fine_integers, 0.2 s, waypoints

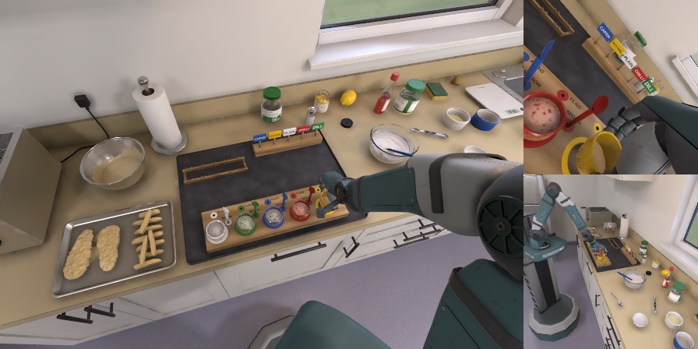R 421 306 78, 11 -9 -99, 65 76 0, 49, tips 15 13 124, 24 77 125, 7 78 125. Base. Head 40 55. Camera -4 220 738, 44 37 -82, 64 -77 0
42091,30633,7834,10344,28266,-692,4928,1500,1320,12443,2427,7711,12540,651,7784,12540,0,0,0,6956,9539

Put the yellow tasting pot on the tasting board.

42086,30632,7202,10386,28214,-724,3525,1547,2437,12338,2364,7120,12459,638,7250,12441,-2,0,3,6923,9529
